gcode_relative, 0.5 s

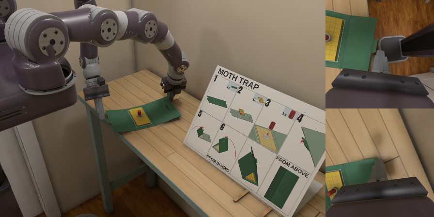R 594 0 26, 13 38 -92, 96 -28 1, 0. L 289 57 26, -15 -50 -86, -96 28 0, 0. Base. Camera -108 -844 695, 51 66 -55, 78 -62 -1

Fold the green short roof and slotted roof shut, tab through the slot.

T1 G91 G1 X0.1 Y0.1 Z0.0 A0.0 B0.0 C0.0 S0.1
T2 G91 G1 X14.6 Y9.1 Z-3.3
